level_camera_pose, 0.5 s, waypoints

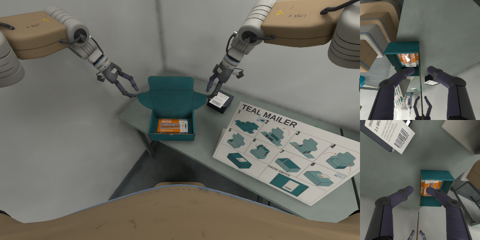R 138 395 431, -31 95 0, -1 0 -100, 27, tips 0 -23 146, 0 21 146. L -216 396 437, 50 87 -2, 2 1 100, 26, tips 0 24 145, 0 -19 145. Base. Head 0 55. Camera 604, 0 82 57, 100 0 0
R534599358469595500499500400027t500500500i500500500 L446599359550587498502501600026t500500500i500500500 B500500500 E500500

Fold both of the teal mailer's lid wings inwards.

R530605358469595501498500400026t500500501i500500501 L450605359550587499502500600026t500498501i500498501
